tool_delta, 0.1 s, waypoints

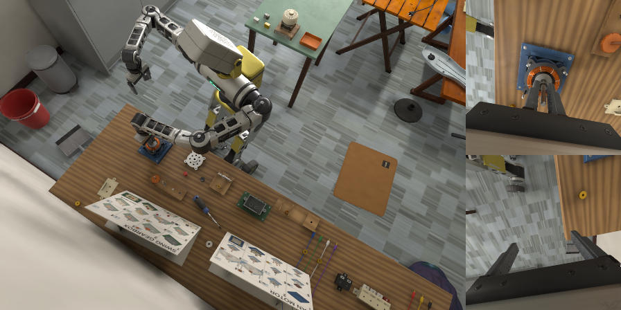R -435 1232 882, 0 100 0, -52 0 -85, 105. L -374 1299 589, 0 100 0, -53 0 -85, 17. Base. Camera 1394, 3 93 37, 100 -3 0

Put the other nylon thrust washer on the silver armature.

R501501500500500499500 L500500514499501500483 B500500500
